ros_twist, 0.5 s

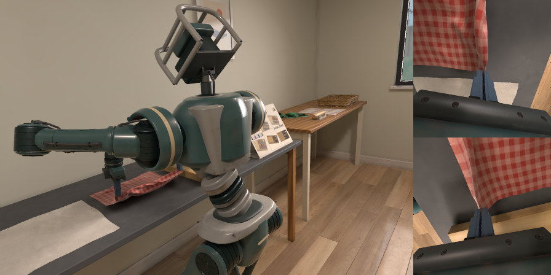R 387 -145 884, 8 0 -100, 100 0 8, 2. L 387 181 884, 8 0 -100, -97 23 -8, 2. Base. Camera -569 630 1336, 68 -69 -25, -73 -68 -8

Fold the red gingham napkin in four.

right_twist: {linear: {x: -0.101, y: 0.000, z: -0.098}, angular: {x: 0.00, y: 0.13, z: 0.00}}
right_gripper: {position: 0.000}
left_twist: {linear: {x: -0.100, y: -0.001, z: -0.098}, angular: {x: 0.00, y: 0.14, z: 0.02}}
left_gripper: {position: 0.000}
cmd_vel: {linear: {x: 0.000, y: 0.000}, angular: {z: 0.000}}
